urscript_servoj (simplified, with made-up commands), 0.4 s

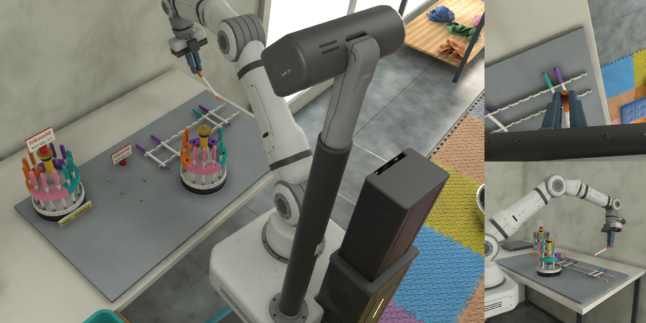R joints 9 46 62 -12 83 0, 682 -147 170, -21 -17 -96, -9 -98 19, 9. Torso joints 402. Base. Camera -361 610 1033, 51 -49 -70, -64 -76 6
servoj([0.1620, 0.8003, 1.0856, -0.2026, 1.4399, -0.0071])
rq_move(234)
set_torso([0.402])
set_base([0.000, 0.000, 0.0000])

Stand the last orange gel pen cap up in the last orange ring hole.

servoj([0.0452, 0.6461, 1.2065, -0.2595, 1.3512, 0.2914])
rq_move(240)
set_base([0.000, 0.000, 0.0001])
